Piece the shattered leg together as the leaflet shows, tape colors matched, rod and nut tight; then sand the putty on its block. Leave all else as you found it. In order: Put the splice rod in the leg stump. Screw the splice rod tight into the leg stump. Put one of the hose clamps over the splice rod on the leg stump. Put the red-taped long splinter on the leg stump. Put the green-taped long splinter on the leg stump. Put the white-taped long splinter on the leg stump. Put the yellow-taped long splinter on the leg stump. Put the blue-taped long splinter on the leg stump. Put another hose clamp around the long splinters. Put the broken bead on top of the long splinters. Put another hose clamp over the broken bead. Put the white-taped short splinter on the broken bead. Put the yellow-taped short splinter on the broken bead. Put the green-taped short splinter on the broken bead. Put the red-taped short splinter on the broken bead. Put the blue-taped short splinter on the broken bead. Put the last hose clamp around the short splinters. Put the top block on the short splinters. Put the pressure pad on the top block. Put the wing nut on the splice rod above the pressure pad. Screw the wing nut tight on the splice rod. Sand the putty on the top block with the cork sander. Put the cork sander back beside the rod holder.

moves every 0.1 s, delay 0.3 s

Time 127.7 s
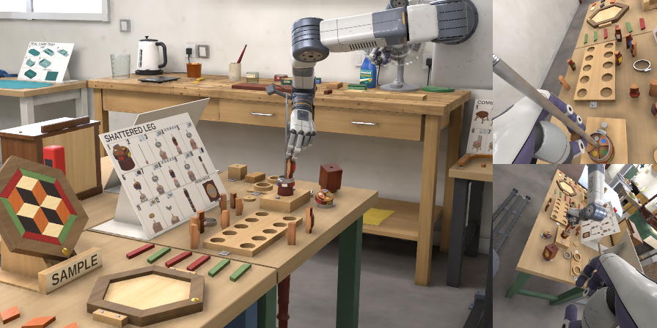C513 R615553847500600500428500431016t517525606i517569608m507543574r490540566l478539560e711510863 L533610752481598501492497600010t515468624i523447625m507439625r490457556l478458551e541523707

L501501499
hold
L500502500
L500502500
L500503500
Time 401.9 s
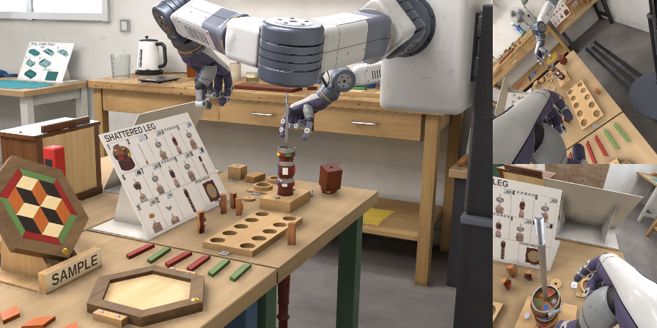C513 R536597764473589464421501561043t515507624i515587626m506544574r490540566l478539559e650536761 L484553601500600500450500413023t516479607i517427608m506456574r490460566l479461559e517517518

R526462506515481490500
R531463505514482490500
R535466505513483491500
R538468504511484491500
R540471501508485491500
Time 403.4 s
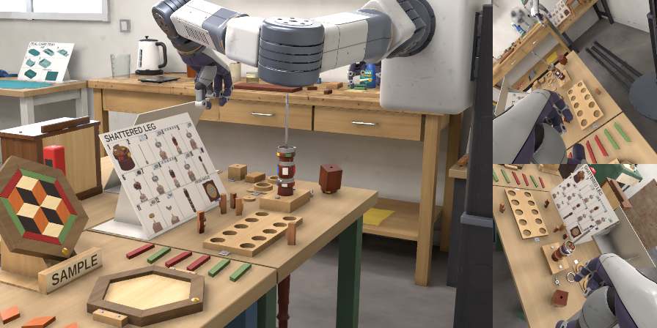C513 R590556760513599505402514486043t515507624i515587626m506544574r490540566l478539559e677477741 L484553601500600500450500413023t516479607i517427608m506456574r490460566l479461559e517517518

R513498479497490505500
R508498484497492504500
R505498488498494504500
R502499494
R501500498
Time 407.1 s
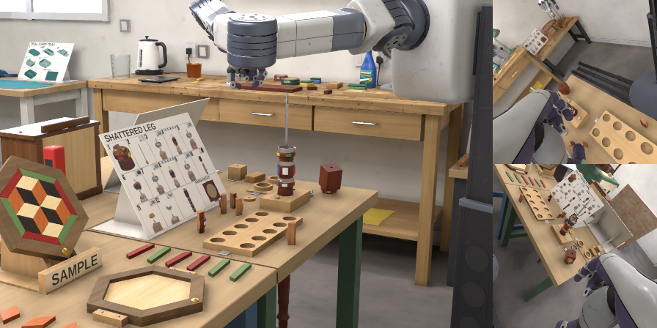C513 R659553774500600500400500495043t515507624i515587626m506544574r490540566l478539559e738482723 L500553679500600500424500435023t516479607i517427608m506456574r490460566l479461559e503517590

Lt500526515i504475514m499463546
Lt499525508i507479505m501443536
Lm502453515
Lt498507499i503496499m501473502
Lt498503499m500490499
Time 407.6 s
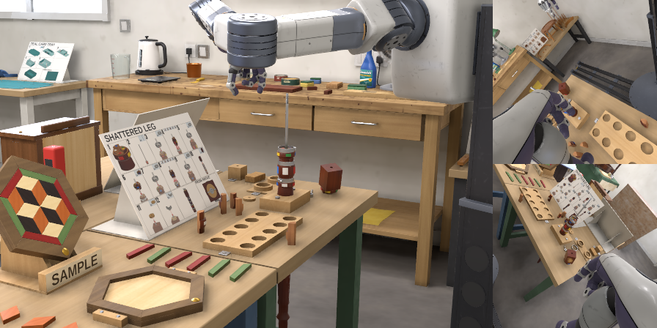C513 R659553774500600500400500495043t515507624i515587626m506544574r490540566l478539559e738482723 L500553679500600500424500435056t518495623i518405625m505443611r490460566l479461559e503517590

hold
R499500500 L500501500t500496501i500505501m500504500
R493500503 L497508503500504501500t500484501i500512501m500512500
R484500507 L493519506501509503500i500513501
R471500513 L488532510501514505500t500488500i500510500m500511500
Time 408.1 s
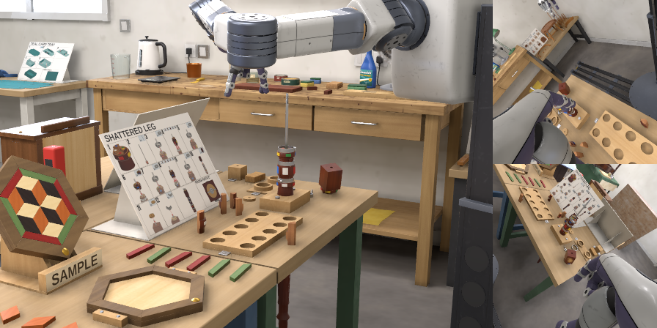C513 R659553774500600500400500495043t515507624i515587626m506544574r490540566l478539559e738482723 L500553679500600500424500435096t515512623i523395624m506394626r490460566l479461559e503517590

R460500517 L485541511501519506500t500489500i500510500m500511500
R455500519 L486547512501523507500t500486500i500510500m500512500
R454500519 L487550512501526507500t500487500i500510500m500512500
R459500516500500501500 L489551511500528508500t500490500i500511500m500512500
R465500514 L490551510499530508500t500501500i500500499m500501500
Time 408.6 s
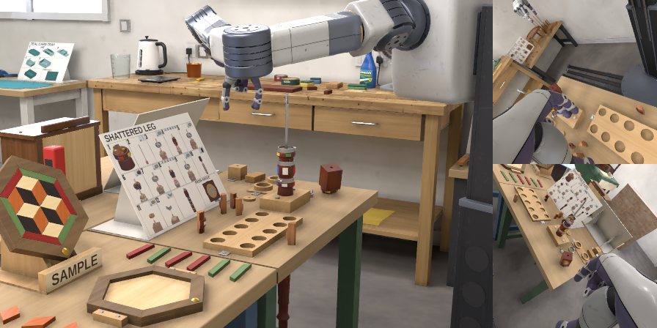C513 R649553779500600500400500495043t515507624i515587626m506544574r490540566l478539559e735484736 L496564682494600502413496451067t515493625i523412626m506410626r490460566l479461559e500524596

R472500511 L491548508498531507500t500496499i500503499m500503499r500500499l500500499
R477499509 L492546507498532506500t500501500r500500501l500500501
R484499507 L492542506497532506500t500496499i500505500m500505499r500500499l500500499
R489500505 L491540504496532505500t500495499i500505500m500504499r500500497l501500497
R494500502 L490535503495532505500t500501500i500499500m500499500r500500501l501500500
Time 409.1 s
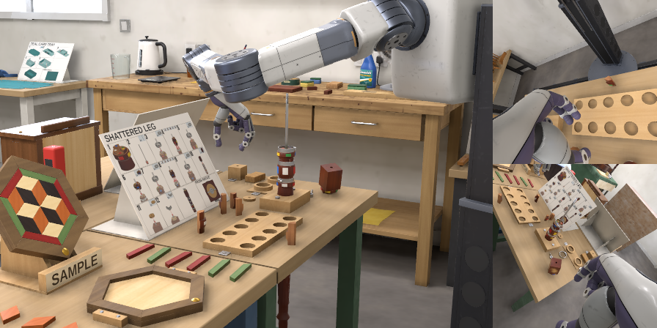C513 R629553787500600500400500495043t515507624i515587626m506544574r490540566l478539559e727495759 L489591688484599507401484500044t515481624i523422625m506422626r490460566l479461559e497538612

L489531502494532504500t500497500i500501500m500501500r500500501l500500501
L488527501493532503500t500501501i500501500m500502501r500500502l500500502
L486523500492532503500t500498500m500501500
L484519499491531503500t500501500m500501500
L483515500491528502500m500501500
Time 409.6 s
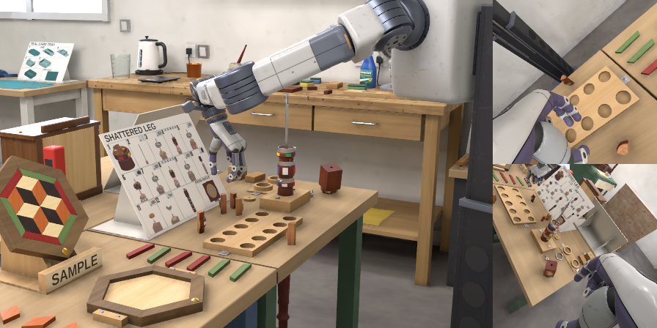C513 R623553789500600500400500495043t515507624i515587626m506544574r490540566l478539559e723501764 L484611690481598510419479555037t515478624i523426625m506426625r490460566l479461559e497545627

L484510500491525501500
L485506500492522501500
L486504500492518501500
R500500500 L487502500493515501500
L490501500494512501500
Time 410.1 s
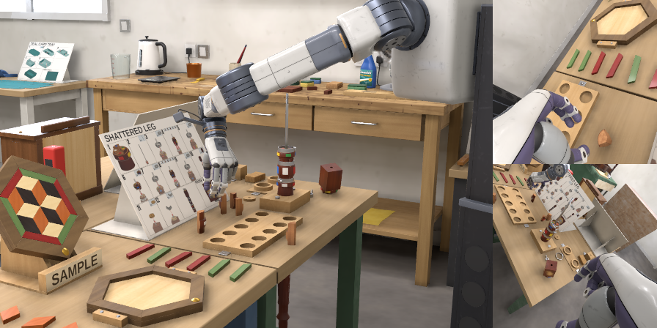C513 R623553789500600500400500495043t515507624i515587626m506544574r490540566l478539559e724501764 L476620689482598504459489590034t515478624i523428625m506429625r490460566l479461559e498546639

L493500500496508501500
L496504500498504501500
L499508500
L500511500
L500511500
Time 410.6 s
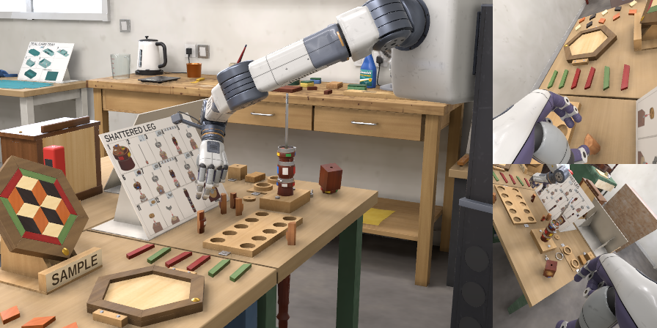C513 R623553789500600500400500495043t515507624i515587626m506544574r490540566l478539559e724501764 L470621689482598498483499599034t515478624i523428625m506429625r490460566l479461559e498546644

L500509500
L500506500
L500503500
hold
hold
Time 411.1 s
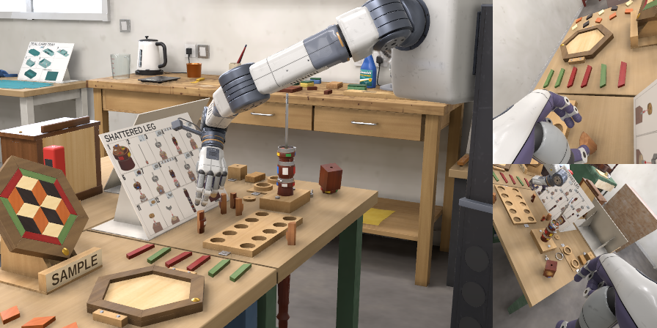C513 R623553789500600500400500495043t515507624i515587626m506544574r490540566l478539559e724501764 L470626689481598497485500599034t515478624i523428625m506429625r490460566l479461559e499547646

hold
Le497493502
Le494485506
Le492480509
Le493480510
Le494481510
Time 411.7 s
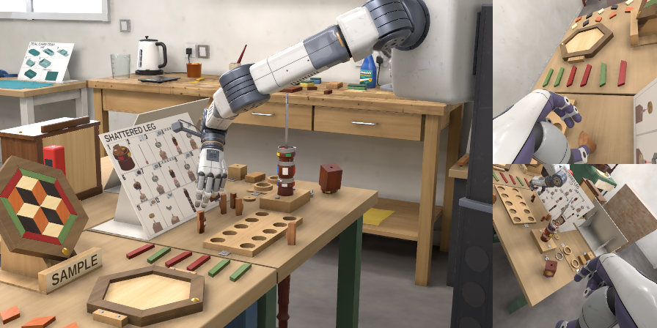C513 R623553789500600500400500495043t515507624i515587626m506544574r490540566l478539559e723501764 L470627689481598497484500599034t515478624i523428625m506429625r490460566l479461559e499547646

Le495481511
Le496481512
Le497481513
L500500500e498481514
Le499482515
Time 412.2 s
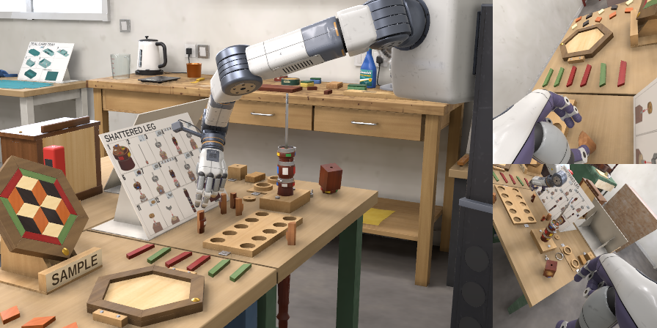C513 R623553789500600500400500495043t515507624i515587626m506544574r490540566l478539559e723501764 L470627689481598497485500599034t515478624i523428625m506429625r490460566l479461559e496537651

Le500482516
Le501484514
hold
hold
hold
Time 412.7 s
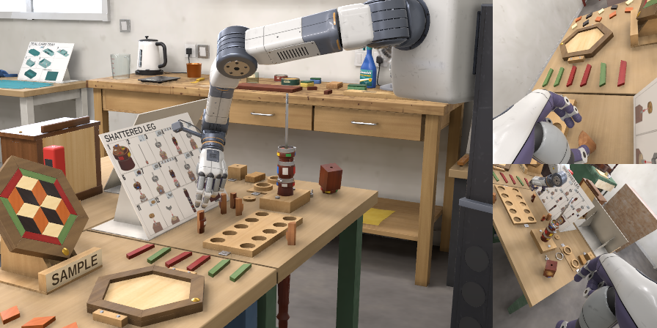C513 R623553789500600500400500495043t515507624i515587626m506544574r490540566l478539559e723501764 L470627689481598497485500599034t515478624i523428625m506429625r490460566l479461559e495525660

L499505500t500498500i500502500m500502500
L499510500500499500500t500497500i500501500r500500499e502511500
L500511500t500498500i500502500r499500500e502515499
L500509499t500497500m500501500r500500499e502511498
L499508500t500500501r500500501e502509501
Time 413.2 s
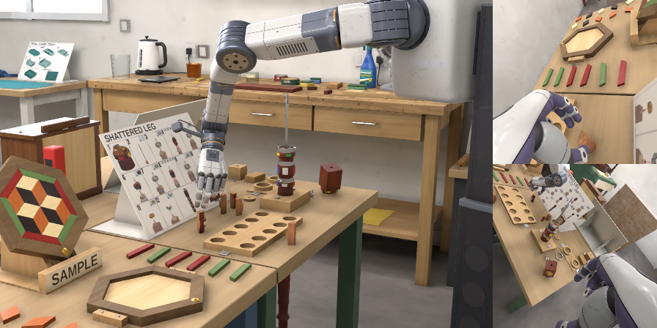C513 R623553789500600500400500495043t515507624i515587626m506544574r490540566l478539559e723501764 L470627689481598497484500599034t515477624i523429625m506429625r490460566l479461559e495525661

L499508500500500500500t500497500m500502500r500500499
L500507500t500501500m500499500r500500501
L500506500m500499500
hold
hold
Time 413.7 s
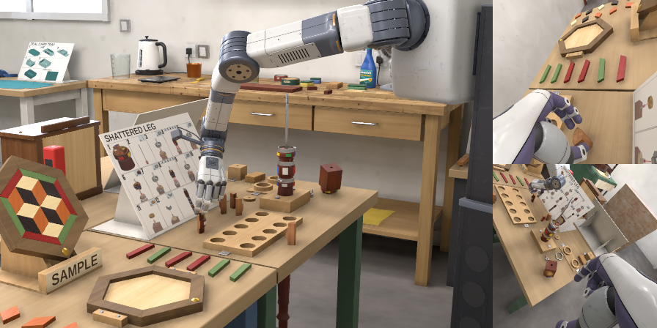C513 R623553789500600500400500495043t515507624i515587626m506544574r490540566l478539559e724502764 L470632689481598497484500599028t515475625i523431625m506432625r490460566l479461559e496531661

hold
Lt500495500i500504500m500504500
hold
Lm500504500
Lt500496500i500504500m500504500
Lt500496500m500504500
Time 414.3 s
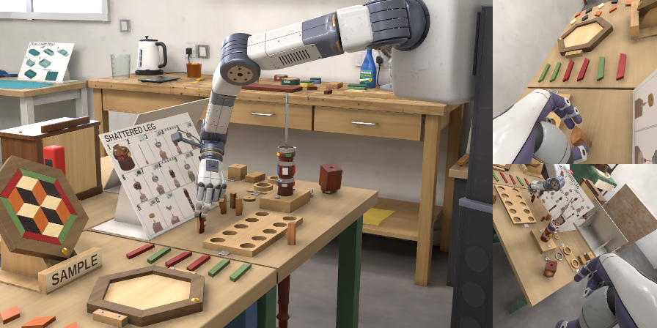C513 R623553789500600500400500495043t515507624i515587626m506544574r490540566l478539559e724502764 L470634689481598497483500599025t515473624i523433625m506433625r490460567l479461560e497532661

Li500504500m500504500
Lt500496500i500504500m500505500
Lt500501500i500504500m500499500
Li500504500
Li500505500
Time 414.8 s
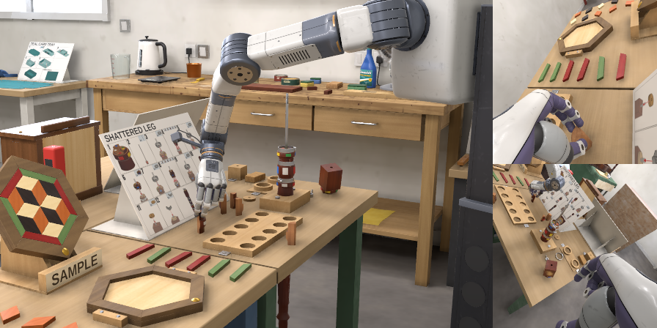C513 R623553789500600500400500495043t515507624i515587626m506544574r490540566l478539559e724502764 L470634689481598497483500599016t515468624i523438625m506437625r490460567l479461560e497532661

Li500505500
Li500505500
Li500505500
Lt500496499i500501499m500502499r500500499
Lt500492498i499502499m500504499r500500497l500500498
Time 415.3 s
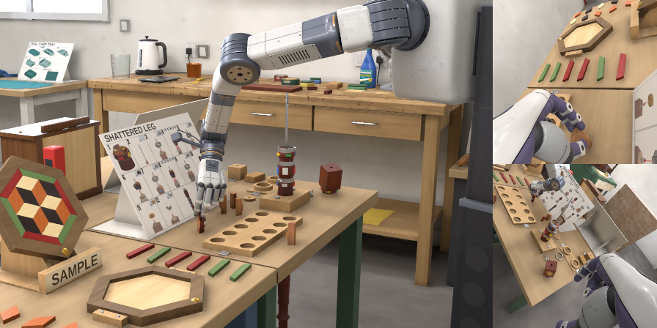C513 R623553789500600500400500495043t515507624i515587626m506544574r490540566l478539559e724502764 L469634689481598497483500599014t515470625i524444626m506436625r490460567l479461560e497532661

Lt500494499m500503499
Lr500500497l501500497
Li500502499m500504499r500500497
Lt500495499r500500497l501499498
Li500502499l500499498
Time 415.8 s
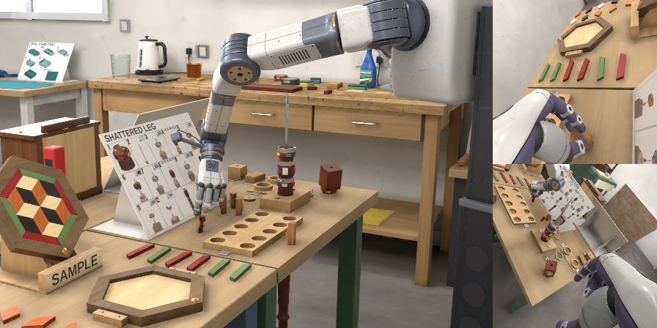C513 R623553789500600500400500495043t515507624i515587626m506544574r490540566l478539559e724502764 L470634689481598497483500599010t515467624i523447625m506437625r490460564l479461558e497532661

Lt500494499r500499498
Lm500505498l500499498
L500496500t500494498r500499498
L500491500
L500490500r500499499
L500492500r500499499l500500499
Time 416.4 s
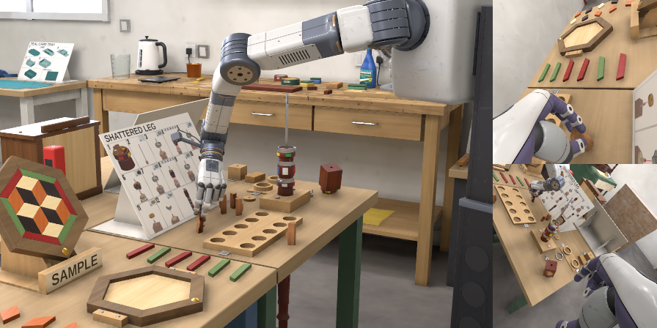C513 R623553789500600500400500495043t515507624i515587626m506544574r490540566l478539559e724502764 L470634689481598497483500599009t515467625i524448625m506437626r490459560l479460554e497532661

L500495500
L500498500m500506498
Lt500493499r499499499
hold
Lt500493498l500499499
